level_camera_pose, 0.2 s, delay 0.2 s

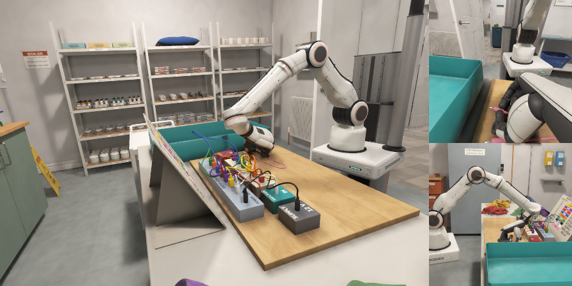R 177 373 1046, -6 86 51, 99 -3 17, 0, tips 26 53 153, 26 79 155, 9 61 100, -14 57 90, -30 56 80. Base. Camera 388, -2 29 96, 100 6 0
R544593512494586551599497517000t500500500i500500500m500500500r500500500l500500500 B500500500

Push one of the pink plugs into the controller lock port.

R545589512494586551599496517000t501518492i503486492m500500493r500501493l500502495
